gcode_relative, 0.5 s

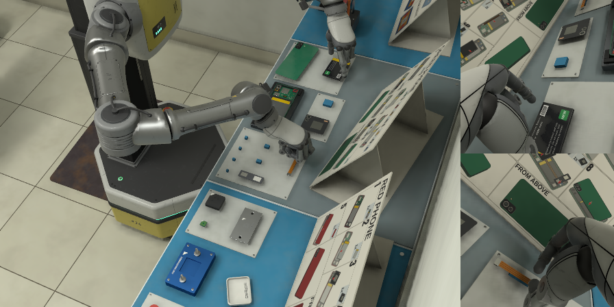R 681 -277 26, 7 0 -100, 100 0 7, 1, tips 18 38 122, 19 64 124, 7 47 80, -11 43 72. L 671 100 39, 1 -1 -100, -69 73 -1, 62, tips 10 3 134, 16 -104 135, 7 -47 80, -11 -43 71. Camera 1024 -1226 1292, -31 55 -78, 91 42 -7

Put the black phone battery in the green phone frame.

T1 G91 G1 X0.0 Y0.0 Z0.0 A0.0 B0.0 C0.0 S1.6
T2 G91 G1 X0.4 Y0.3 Z-0.8 A0.5 B-0.1 C-18.6 S61.8
